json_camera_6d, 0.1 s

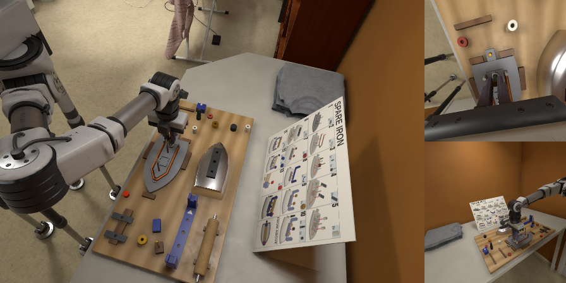R -139 -9 840, -7 59 80, 96 26 -11, 11. Base. Camera 752, 7 -59 -80
{"arm": {"position": [-0.139, -0.009, 0.840], "rotation": [0.271, -0.761, 0.589, 0.960, 0.258, -0.108], "gripper": 0.011}, "base": [0.000, 0.000, 0.000]}

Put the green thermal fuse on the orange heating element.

{"arm": {"position": [-0.139, -0.006, 0.844], "rotation": [0.270, -0.762, 0.589, 0.960, 0.258, -0.108], "gripper": 0.000}, "base": [0.000, 0.000, 0.000]}
